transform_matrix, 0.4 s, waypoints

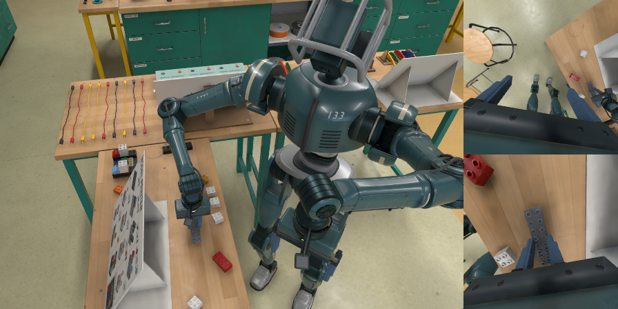R 402 -248 25, 0 -1 -100, 69 -72 0, 25. L 530 160 371, 0 0 -100, 0 -100 0, 110. Base. Camera 935 243 1044, -61 -39 -69, -55 84 1
right matrix: 0.721 0.692 -0.003 0.402 0.692 -0.721 -0.006 -0.248 -0.006 0.003 -1.000 0.025; gripper: 0.025
left matrix: 1.000 0.000 0.000 0.530 0.000 -1.000 0.000 0.160 0.000 0.000 -1.000 0.371; gripper: 0.110
base: 0.000 0.000 0.000

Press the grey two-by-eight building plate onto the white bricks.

right matrix: 0.716 0.698 -0.006 0.327 0.698 -0.716 -0.006 -0.318 -0.008 0.000 -1.000 0.129; gripper: 0.001
